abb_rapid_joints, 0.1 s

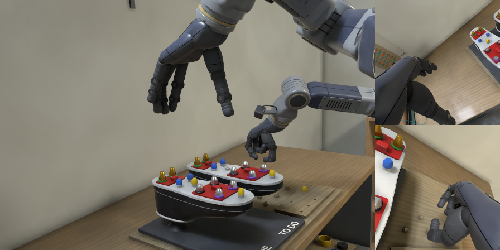R joints 47 56 -81 96 25 -80 58, 554 -214 133, 1 0 -100, 96 -27 1, 13, tips 17 27 107, 18 67 108, 7 44 74, -10 40 66, -21 39 60. L joints -44 103 57 122 -81 -104 -76, 392 265 381, 0 0 -100, -100 0 0, 96, tips 15 12 123, 21 -106 124, 4 -106 125, -13 -107 122, -28 -104 102. Torso joints 674. Base. Camera 3 747 482, 64 -74 -20, -77 -64 -6
T_ROB_R: MoveAbsJ [47.5,55.8,-81.0,95.9,24.6,-80.4,57.8], vmax, fine, tool0;
T_ROB_R: g_MoveTo 13.3;
T_ROB_R: Set_thumb [17.4,27.0,107.2];
T_ROB_R: Set_index [17.6,66.7,108.1];
T_ROB_R: Set_middle [6.6,43.8,73.7];
T_ROB_R: Set_ring [-9.7,40.3,65.6];
T_ROB_R: Set_little [-21.5,38.9,59.9];
T_ROB_L: MoveAbsJ [-43.6,102.6,57.2,122.5,-81.4,-103.9,-76.5], vmax, fine, tool0;
T_ROB_L: g_MoveTo 96.0;
T_ROB_L: Set_thumb [15.1,12.0,123.1];
T_ROB_L: Set_index [21.1,-105.7,124.2];
T_ROB_L: Set_middle [4.0,-106.2,125.3];
T_ROB_L: Set_ring [-12.5,-106.9,121.5];
T_ROB_L: Set_little [-28.1,-104.4,102.2];
Set_torso [674.4];
Set_base [0.0,0.0,0.0];

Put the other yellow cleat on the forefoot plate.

T_ROB_R: MoveAbsJ [60.5,52.0,-86.7,99.7,24.2,-74.5,50.6], vmax, fine, tool0;
T_ROB_R: g_MoveTo 13.0;
T_ROB_R: Set_thumb [17.3,27.7,106.9];
T_ROB_R: Set_middle [6.6,43.8,73.8];
T_ROB_R: Set_ring [-9.7,40.4,65.2];
T_ROB_R: Set_little [-21.3,38.9,60.0];
T_ROB_L: MoveAbsJ [-43.6,102.5,57.3,122.6,-81.3,-103.8,-76.6], vmax, fine, tool0;
Set_base [0.1,0.0,0.0];
